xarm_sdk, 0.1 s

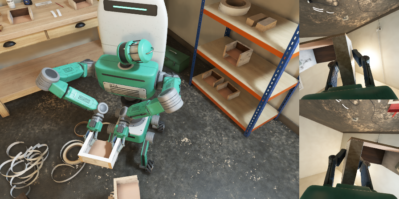R 513 -82 742, 94 0 -34, -1 100 0, 19. L 513 86 748, 94 0 -34, 0 100 -1, 19. Base. Camera 1099 450 1832, -67 -19 -72, -26 97 -1
right.set_servo_cartesian([512.9, -81.8, 741.8, -179.5, 69.9, -179.2])
right.set_gripper_position(138)
left.set_servo_cartesian([513.2, 86.3, 747.7, -178.9, 70.4, -178.8])
left.set_gripper_position(138)
base.move(0.0, 0.0, 0.0)

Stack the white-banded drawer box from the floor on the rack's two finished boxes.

right.set_servo_cartesian([512.9, -82.3, 742.5, -180.0, 70.1, -179.8])
right.set_gripper_position(0)
left.set_servo_cartesian([513.0, 86.6, 747.9, -178.8, 70.7, -178.6])
left.set_gripper_position(2)
base.move(-20.3, 21.1, 6.2)
